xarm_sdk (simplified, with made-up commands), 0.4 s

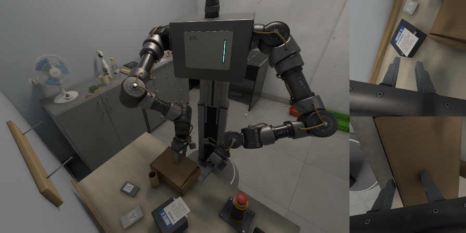R 390 -75 102, 19 -7 -98, 92 -33 20, 51. L 517 79 173, 67 -44 -60, -64 7 -77, 30. Base. Camera 907 176 831, -71 -35 -62, -37 92 -10
right.set_servo_cartesian([389.8, -74.5, 101.7, 168.5, 0.3, 70.4])
right.set_gripper_position(393)
left.set_servo_cartesian([517.2, 78.5, 173.4, -127.9, -13.9, -113.0])
left.set_gripper_position(233)
base.move(0.0, 0.0, 0.0)

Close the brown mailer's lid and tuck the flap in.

right.set_servo_cartesian([389.7, -73.2, 86.9, 179.8, 0.1, 70.4])
right.set_gripper_position(392)
left.set_servo_cartesian([552.9, 75.9, 193.5, -115.0, -0.3, -124.1])
